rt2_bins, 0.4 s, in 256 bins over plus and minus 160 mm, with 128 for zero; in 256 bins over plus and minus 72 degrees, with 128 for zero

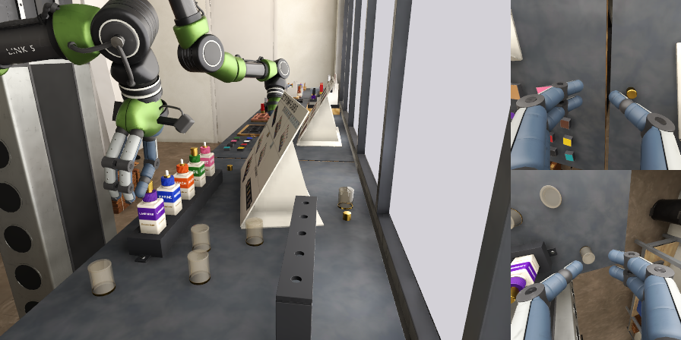R 199 -194 182, -13 -29 -95, 1 -96 29, 33, tips 0 -26 145, 12 25 147, -12 25 146. L 342 602 89, 12 23 -97, -11 -96 -24, 34, tips 0 26 145, 12 -25 146, -12 -25 146. Base. Camera 484 -653 377, -18 93 -32, 98 18 -2

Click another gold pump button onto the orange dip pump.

0 128 128 128 127 128 128 186 128 128 128 128 128 128 128 128 128 119 104 114 119 132 170 187 128 128 128 128 128 128 128 128 128 128 128 128
